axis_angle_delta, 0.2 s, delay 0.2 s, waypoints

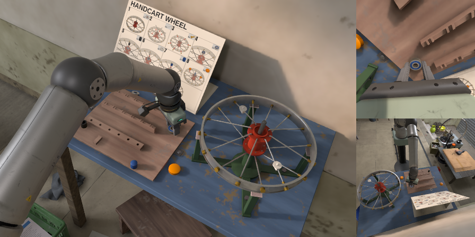R 726 -23 15, 15 -8 -98, 50 87 0, 32. Camera 37 -334 916, 61 26 -75, 48 -87 9

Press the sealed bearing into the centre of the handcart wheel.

position: -0.3 0.0 1.3; rotation: -0.08 -0.12 -0.99 0.5; gripper: 2.2
